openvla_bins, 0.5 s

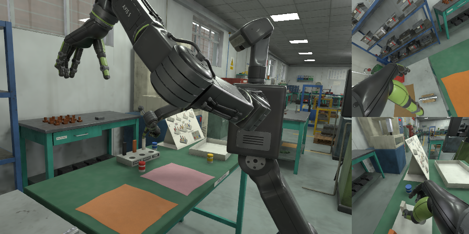R -178 117 1382, -52 68 52, 62 -12 77, 20, tips 15 22 124, 15 71 125, 6 44 74, -10 40 66, -21 39 59. L -238 -116 609, -4 99 16, 95 9 -30, 96, tips 15 12 123, 21 -106 124, 4 -106 125, -13 -107 122, -28 -104 102. Base. Camera 472, 5 -99 -16

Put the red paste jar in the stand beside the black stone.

128 127 128 128 128 128 53 128 128 128 128 128 128 128 128 128 128 128 128 128 128 128 128 128 128 128 128 128 255 128 128 128 128 128 128 128 128 128 128 128 128 128 128 128 128 128 128
